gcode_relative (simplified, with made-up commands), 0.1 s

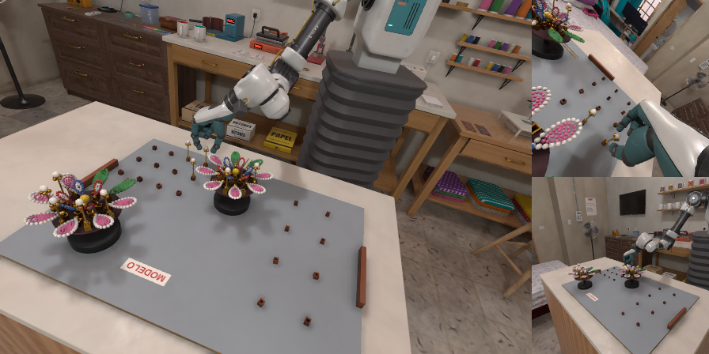R 398 -500 75, 0 -4 -100, -5 -100 4, 12, tips 15 28 125, 15 66 126, 6 44 74, -10 40 66, -21 39 59. Base. Camera 1015 -361 475, -80 5 -60, -7 98 16

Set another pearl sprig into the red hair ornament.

G91 G1 X0.4 Y0.0 Z-1.1 A0.0 B0.0 C0.0 S11.8
